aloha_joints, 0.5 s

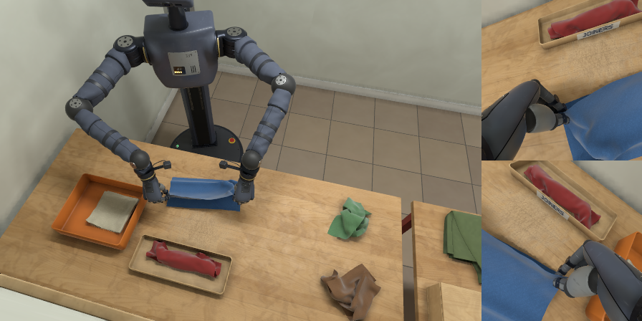R joints 85 35 -100 85 73 -56 69, 612 -126 71, -24 28 -93, 95 -12 -28, 0, tips 15 39 125, 17 53 126, 6 45 63, -10 43 56, -22 42 51. L joints 93 31 -115 70 102 -44 35, 647 159 72, -31 -22 -93, -95 12 29, 0, tips 15 -44 125, 21 -54 126, 4 -49 126, -13 -47 121, -28 -48 110. Torso joints 682. Base. Camera 1196 131 1219, -53 5 -85, 11 99 -1
[1.620, 0.549, -2.012, 1.221, 1.772, -0.777, 0.614, 0.00, 0.015, -0.044, 0.125, 0.021, -0.054, 0.126, 0.004, -0.049, 0.126, -0.013, -0.047, 0.121, -0.028, -0.048, 0.110, 1.477, 0.618, -1.751, 1.479, 1.278, -0.969, 1.213, 0.00, 0.015, 0.039, 0.125, 0.017, 0.053, 0.126, 0.006, 0.045, 0.063, -0.010, 0.043, 0.056, -0.022, 0.042, 0.051, 0.682, 0.000, 0.000, 0.000]

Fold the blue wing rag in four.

[1.815, 0.634, -2.005, 1.390, 1.718, -0.818, 0.725, 0.00, 0.017, -0.062, 0.119, 0.020, -0.041, 0.122, 0.005, -0.044, 0.123, -0.013, -0.047, 0.122, -0.028, -0.048, 0.110, 1.640, 0.679, -1.702, 1.623, 1.273, -1.081, 1.263, 0.00, 0.016, 0.054, 0.120, 0.019, 0.038, 0.120, 0.006, 0.045, 0.063, -0.010, 0.043, 0.056, -0.021, 0.042, 0.051, 0.684, 0.000, 0.000, 0.000]
